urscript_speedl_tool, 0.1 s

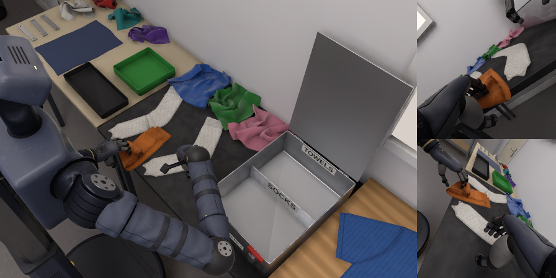R -95 1158 765, 0 100 0, -37 0 93, 53, tips 15 13 124, 21 81 125, 4 81 125, -12 81 122, -27 82 109. L -350 1249 872, 30 92 27, -69 40 -61, 51, tips 15 -14 124, 20 -79 125, 3 -80 126, -13 -80 122, -28 -82 109. Base. Camera 2062, -1 79 61, 100 1 0

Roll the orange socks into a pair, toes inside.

speedl(in_tool([0.000, 0.000, 0.000, 0.00, 0.00, 0.00]), a=5) # right
rq_move(116) # right
set_thumb([0.000, 0.000, 0.000]) # right
set_index([0.000, 0.000, 0.000]) # right
set_middle([0.000, 0.000, 0.000]) # right
set_ring([0.000, 0.000, 0.000]) # right
set_little([0.000, 0.000, 0.000]) # right
speedl(in_tool([-0.004, 0.028, 0.000, 0.54, -0.06, 0.03]), a=5) # left
rq_move(126) # left
set_thumb([0.000, 0.000, 0.000]) # left
set_index([0.011, 0.001, 0.001]) # left
set_middle([0.000, 0.000, 0.000]) # left
set_ring([0.000, 0.000, 0.000]) # left
set_little([0.000, 0.000, 0.000]) # left
set_base([0.000, 0.000, 0.00])
